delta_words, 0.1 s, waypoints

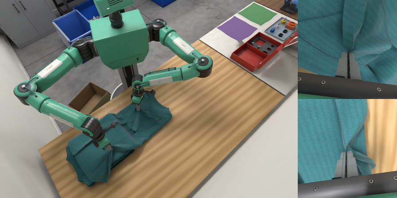R -288 971 270, 20 95 -24, 61 -31 -73, 1. L -137 1020 540, -9 94 -33, -25 -34 -91, 2. Base. Camera 1900, -6 86 51, 100 7 0

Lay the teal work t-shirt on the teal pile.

R left 1 down 2 away 1 tipnear 1 close 1 L down 2 tipaway 1 close 2 B500500500
